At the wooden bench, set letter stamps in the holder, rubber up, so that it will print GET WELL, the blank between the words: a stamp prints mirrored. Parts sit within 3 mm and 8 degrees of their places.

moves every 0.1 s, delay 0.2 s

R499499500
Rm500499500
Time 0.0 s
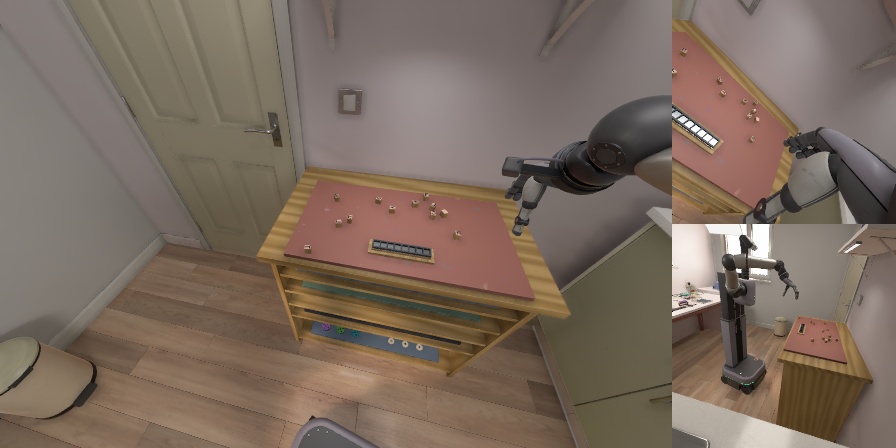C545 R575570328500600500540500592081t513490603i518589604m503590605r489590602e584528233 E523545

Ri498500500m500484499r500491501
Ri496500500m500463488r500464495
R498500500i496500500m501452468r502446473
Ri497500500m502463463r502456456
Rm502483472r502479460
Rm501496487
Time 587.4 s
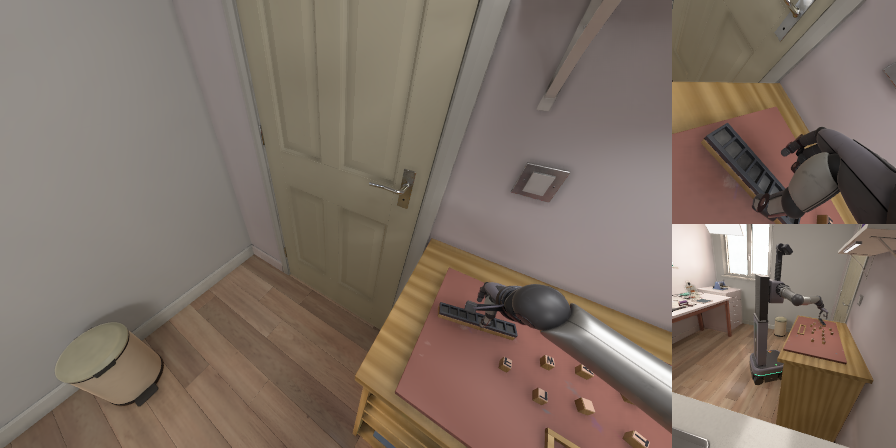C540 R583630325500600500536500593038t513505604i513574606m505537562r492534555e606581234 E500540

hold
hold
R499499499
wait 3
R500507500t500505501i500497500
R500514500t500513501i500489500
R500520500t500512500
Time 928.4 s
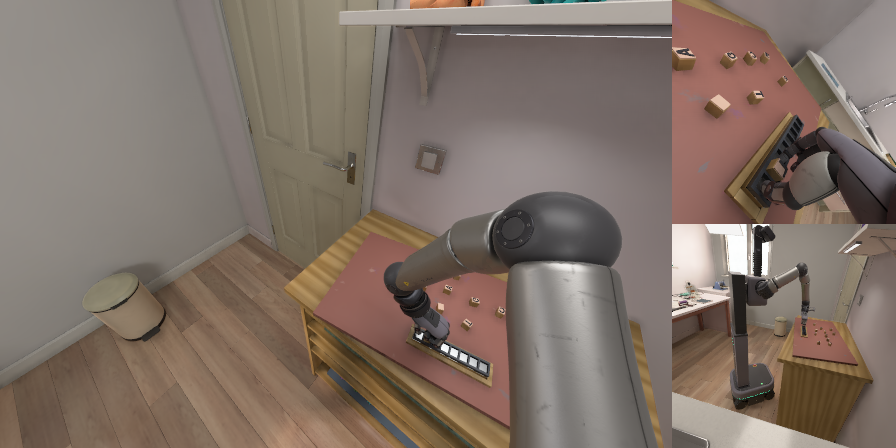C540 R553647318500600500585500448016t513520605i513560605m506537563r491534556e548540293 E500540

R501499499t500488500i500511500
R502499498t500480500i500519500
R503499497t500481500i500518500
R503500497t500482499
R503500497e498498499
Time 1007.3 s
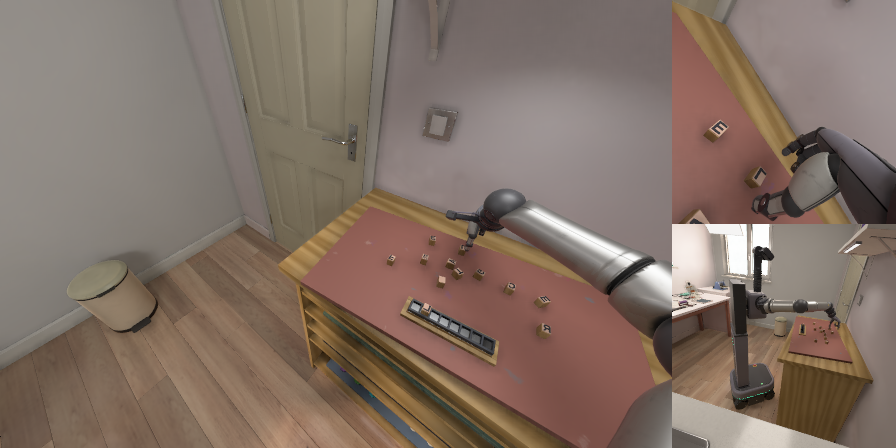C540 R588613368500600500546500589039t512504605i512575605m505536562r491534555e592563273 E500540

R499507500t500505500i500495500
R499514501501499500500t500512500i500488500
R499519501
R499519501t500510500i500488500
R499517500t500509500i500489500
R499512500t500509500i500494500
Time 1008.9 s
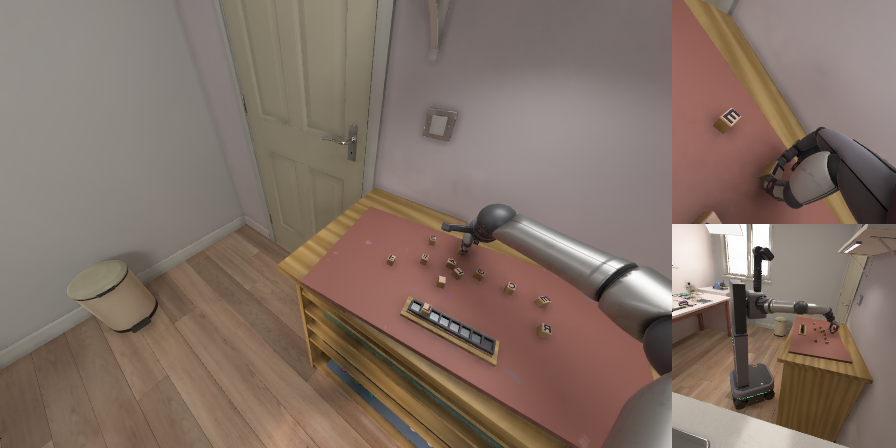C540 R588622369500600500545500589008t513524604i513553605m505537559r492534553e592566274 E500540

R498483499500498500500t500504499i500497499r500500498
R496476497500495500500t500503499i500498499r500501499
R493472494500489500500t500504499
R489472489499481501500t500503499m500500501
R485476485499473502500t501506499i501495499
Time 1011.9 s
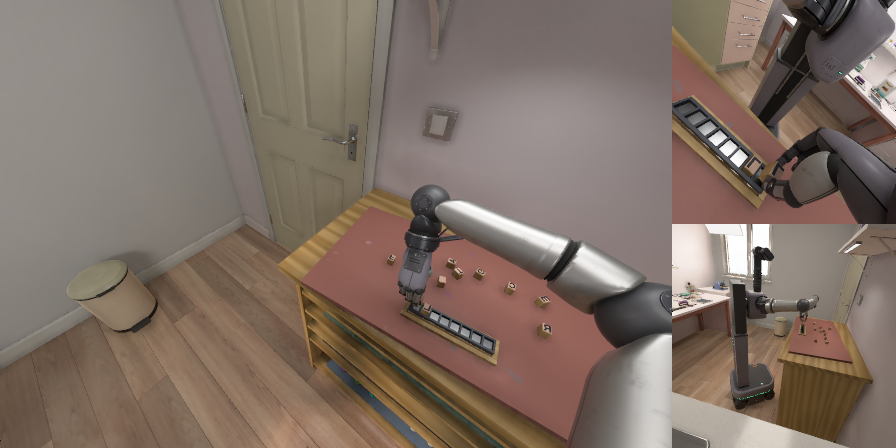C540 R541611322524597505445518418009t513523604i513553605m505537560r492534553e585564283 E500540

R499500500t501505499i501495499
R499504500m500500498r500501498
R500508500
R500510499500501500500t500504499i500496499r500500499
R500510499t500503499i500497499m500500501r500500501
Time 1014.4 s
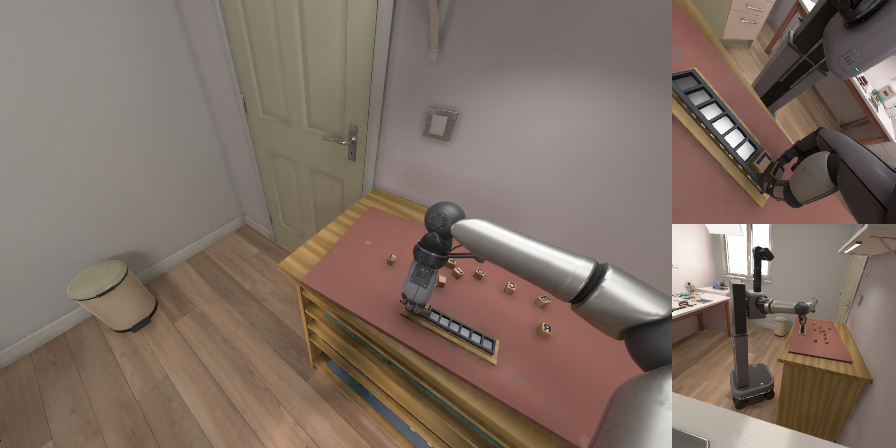C540 R541618322511598517445521419009t513523604i513553606m506537561r492534554e591568277 E500540

R501502503490500507500
R501502502492500505500
R500501501495500503500
R500501501
hold
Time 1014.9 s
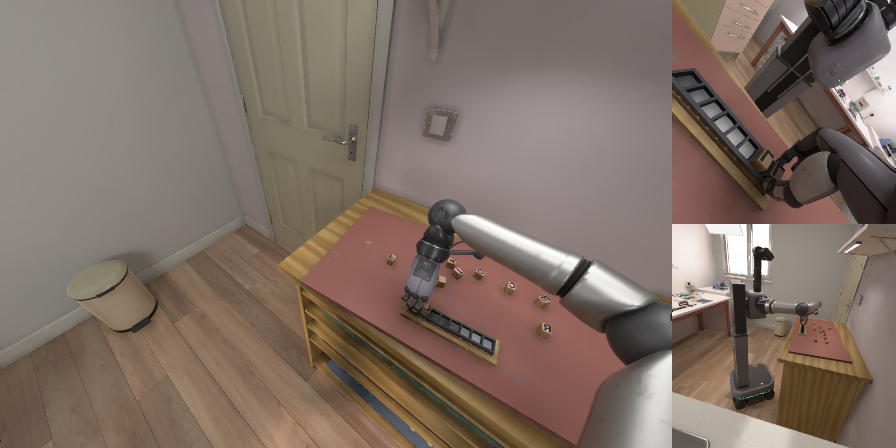C540 R542618322502600503444503417009t513523604i513553606m506537561r492534554e589569280 E500540

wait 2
Rt500501500i500499500
R499500500t500499500i500499500
R499499500t500498500i500502500
Rt500497500i500503500
Rt500496500i500504500
Rt500499500
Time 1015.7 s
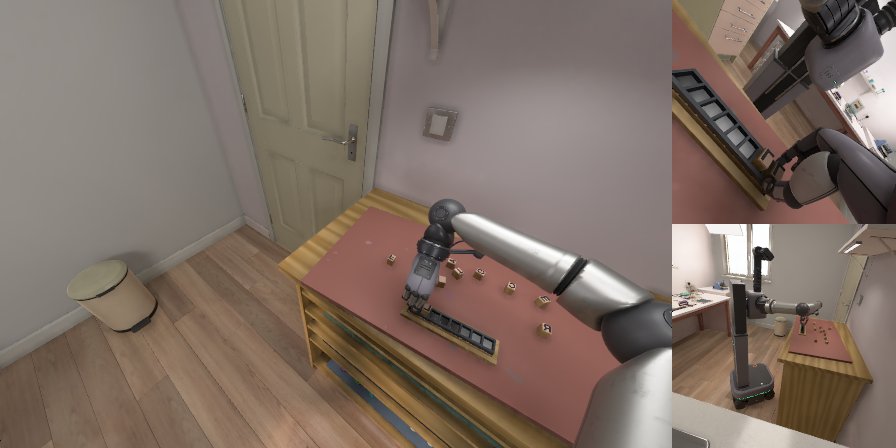C540 R542618323500600501444501417011t513522604i513554606m506537561r492534554e589569280 E500540

hold
Ri500503500
Ri500502500m500500501r500500501
hold
Rt500499500i500500499r500500501
Rm499500501r500500501
Ri500499500
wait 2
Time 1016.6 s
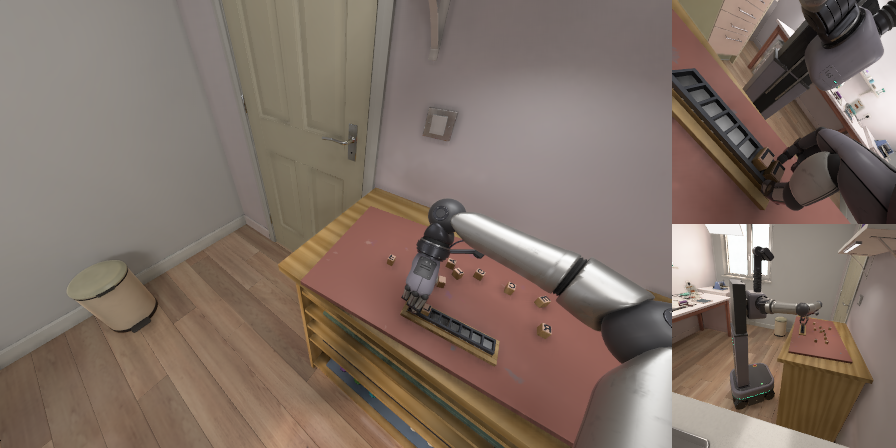C540 R542618323501600501444501417015t512520604i513559605m505537562r492534555e588569280 E500540

Rt500491500i500508500
Rt500484500i500516500
hold
R499498499
R499495499
R500491499
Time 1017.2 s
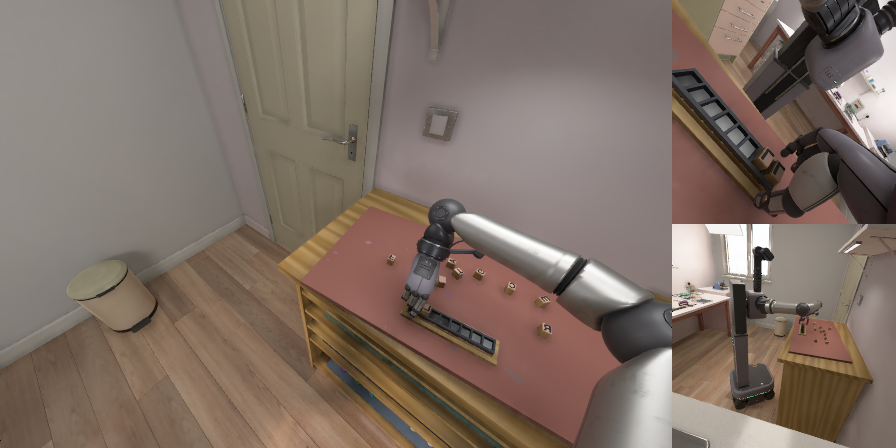C540 R542618323501600501444501417036t512506604i513573606m505537562r492534555e588569280 E500540

R500487500500502500500
R501484503500505500500
R503484507500511500500
R505485512500518500500
R508489517500526500500
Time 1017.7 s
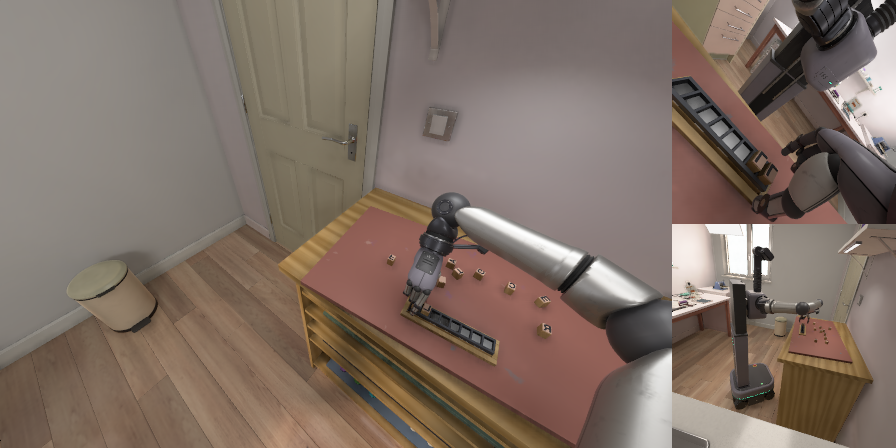C540 R542614323501600501441501419039t512504604i513575606m505537562r492534555e589568280 E500540

R510493522500533500500e507502491
R513497527500540500500e508505491
R514499530500545500500
R516499533501549501500
R517499535501553501500
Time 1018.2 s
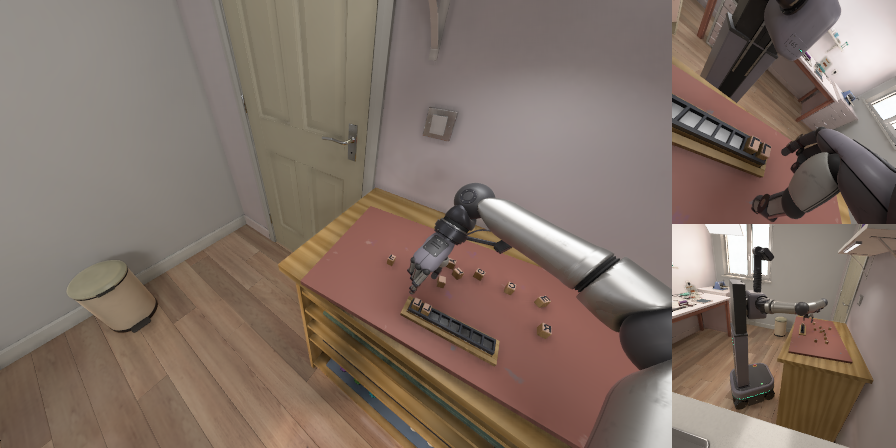C540 R546610332501600500412501452039t512504604i513575606m505537562r492534555e590568277 E500540

R518498537501555500500
R519499539500557500500
R519498540500559500500e506499490
R519499540501559501500
R519499540501559501500
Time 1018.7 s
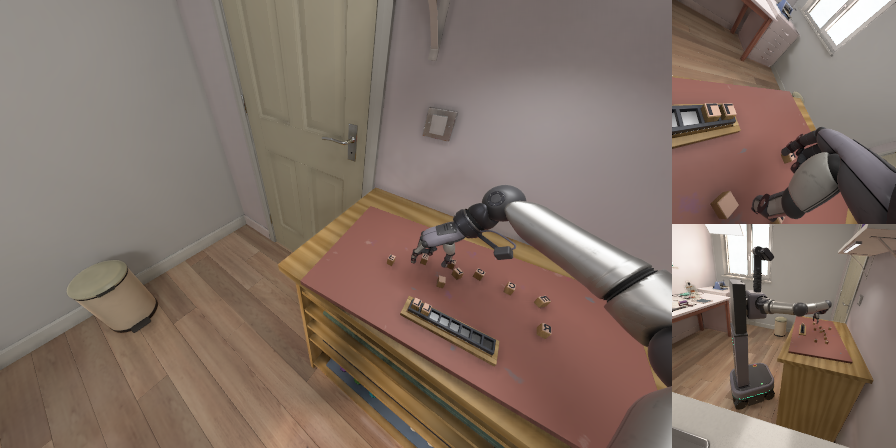C540 R554611347501600500404501528039t512504604i513575606m505537562r492534555e594568272 E500540

R519499539501558500500
R517498537501556500500
R516498536501553500500e488485512
R515500533502549500500e485486516
R514503531501545499500e481488520
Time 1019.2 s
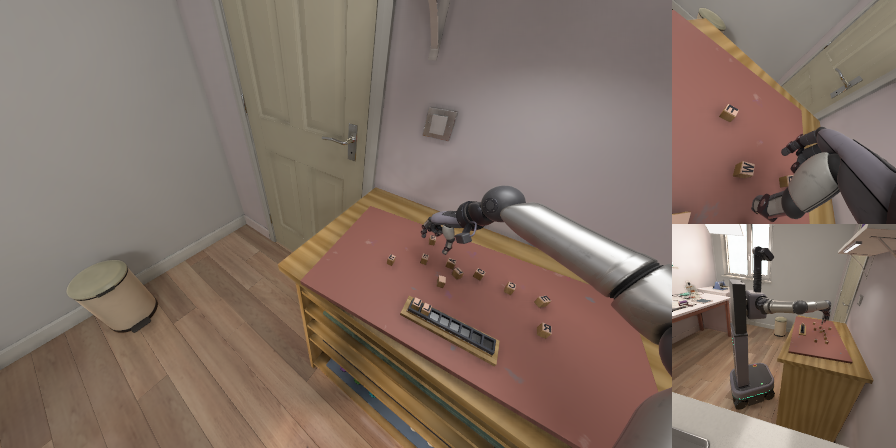C540 R563610364500600499458501591039t512504604i513575606m505537562r492534555e594564272 E500540

R513505527501540499500
R510507523501535499500
R508507518501527499500
R505506512501519499500
R503503506501511500500
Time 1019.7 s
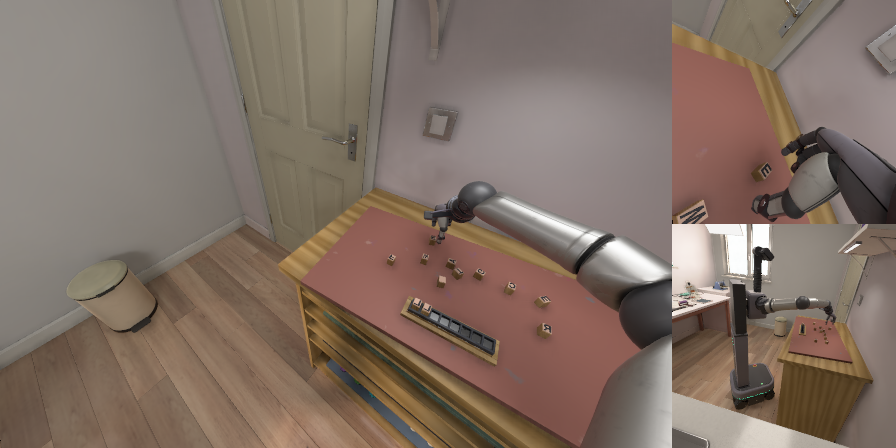C540 R569613376500600500517500599039t512504604i513575606m505537562r492534555e586559280 E500540

hold
hold
R499499500
hold
hold
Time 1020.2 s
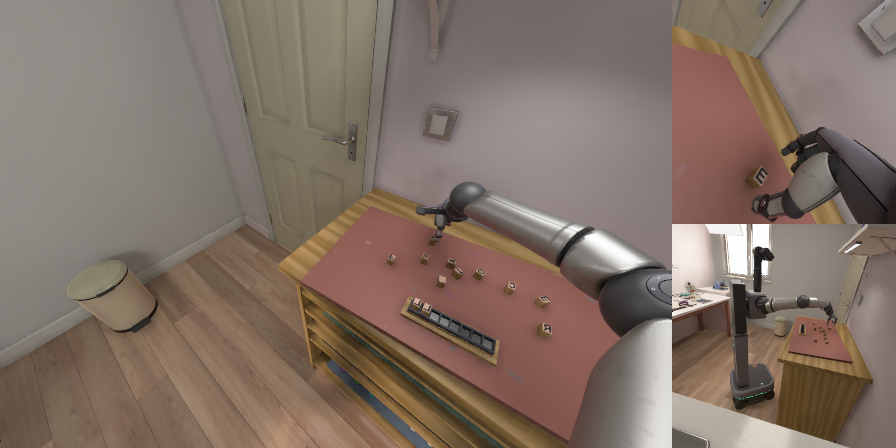C540 R570614378500600501530499595039t512504604i513575606m505537562r492534555e583559283 E500540

R498505500t500510501i500493500
R498511500t500514501i500489500
R498516500499499499500t500512500i500489500
R499517500t500509500i500489500
R499514500t500508500i500489500
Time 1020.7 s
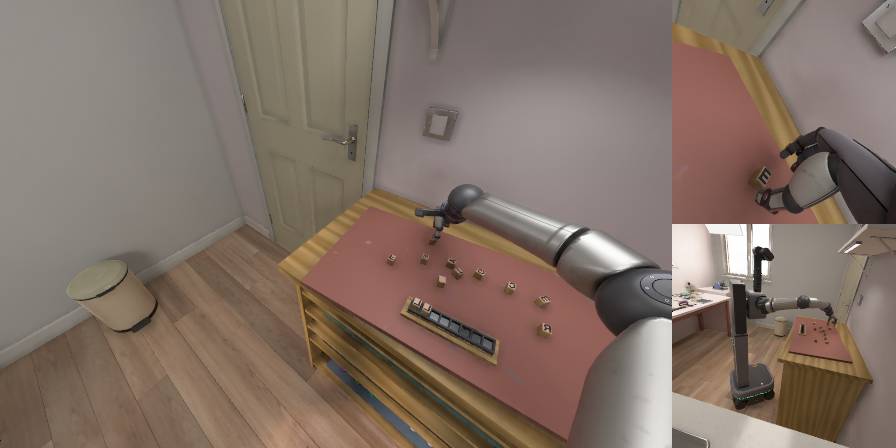C540 R570616379500600501530499596026t512513605i513567606m505537562r492534555e582559284 E500540

R499510499500500500500t500508500i500494500
R499505499t500504500i500495500
Rt500503499i500495499
Rt501507498i501491498m500500498r500500498
Rt500501500i500499500m501500500r500499500
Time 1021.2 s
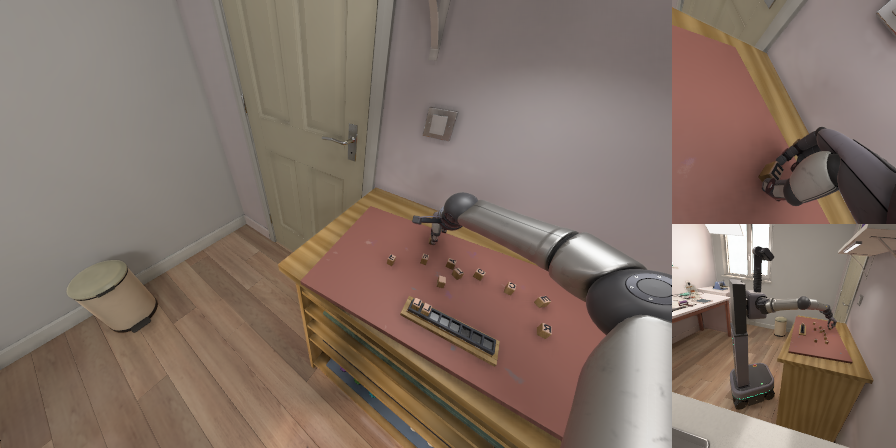C540 R570621379500600500529500596011t512523605i513556606m505537562r492534555e582561285 E500540

Rt500501500m500500501r500500501
Rr500500501
Ri499500500
hold
R499496499i499499499
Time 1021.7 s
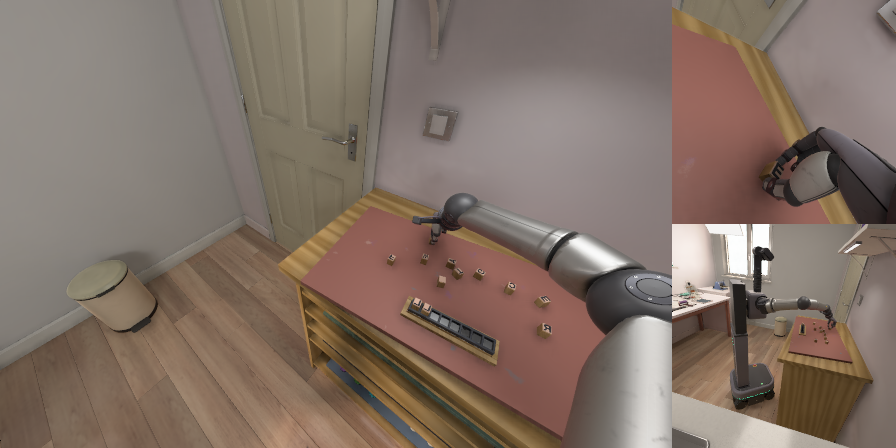C540 R570621379500600500529500596009t513524605i513555606m505536563r492534556e582561285 E500540

R499491499t500502500
R499484498500498500500
R498476495500495500500e506496493
R496472490499488499500
R494472483499480499500t500502499i500498500
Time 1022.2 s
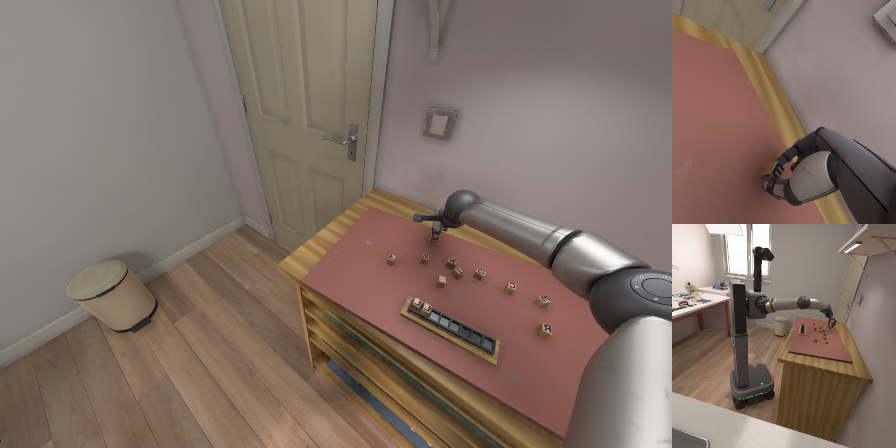C540 R570618379500600500528500596009t513524605i513555605m505537563r492534555e582560284 E500540

R492476476498470498500
R490483470498463498500
R488490465498456497500
R487496461498450496500e522515476
R486498458498445495500e519517479
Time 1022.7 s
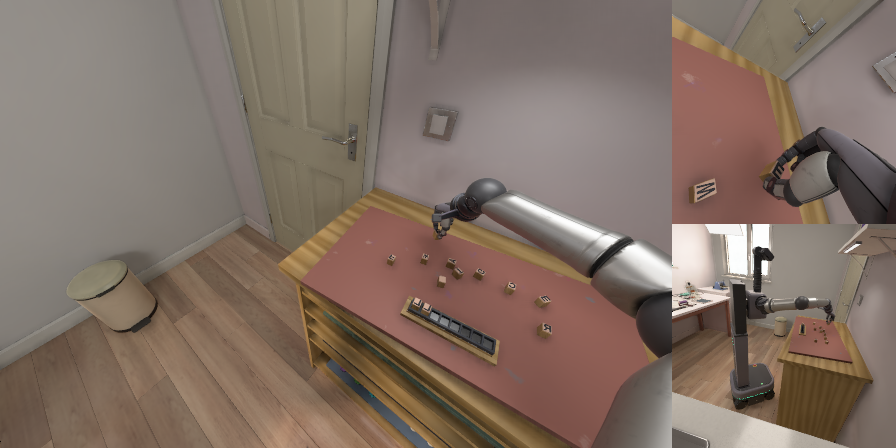C540 R567609370503600498491502600009t513525604i512555606m505537563r492534555e588559277 E500540

R485499454498441495500
R485499452499438495500i500497499
R484499450500437495500
R484499449501436495500
R484500449502436495500
